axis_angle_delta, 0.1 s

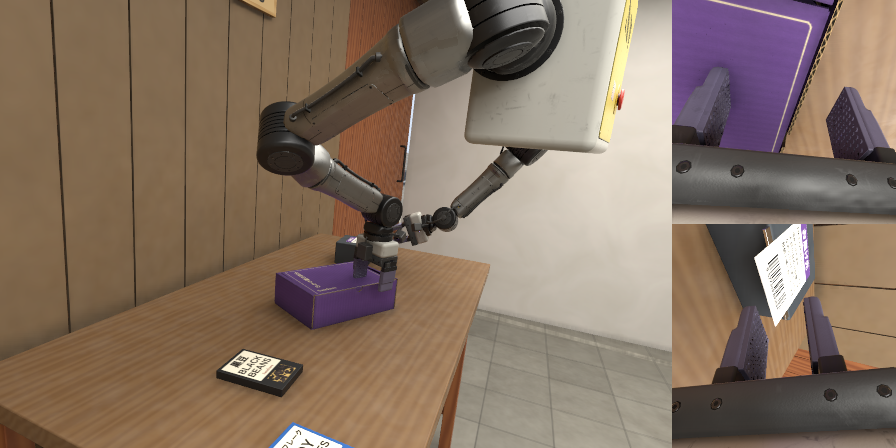R 472 -438 112, 86 29 -42, 40 14 91, 32. L 333 -64 88, 4 -1 -100, -96 29 -4, 79. Base. Camera -136 803 424, 55 -81 -21, -82 -57 8

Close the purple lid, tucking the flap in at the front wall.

right position: 0.1 0.1 -0.4
left position: 0.0 0.1 -0.3; rotation: 0.37 0.93 0.07 0.6; gripper: 7.9
